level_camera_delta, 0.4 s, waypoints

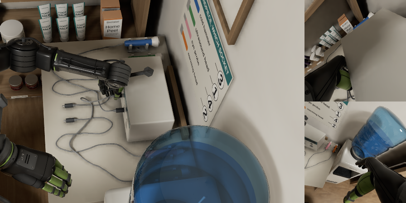R -144 931 358, 0 100 0, 100 0 -8, 96, tips 15 -12 123, 21 106 124, 4 106 125, -13 107 122, -28 104 102. L 24 1252 795, 6 98 -21, 27 -22 -94, 8, tips 12 -39 122, 20 -63 126, 4 -62 125, -13 -59 123, -27 -58 109. Base. Camera 1309, 10 84 53, 99 -12 0

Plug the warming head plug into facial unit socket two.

R501500500 L495492498500500502518t502514502i500495500m500494500r500490499l499489500 B500500500
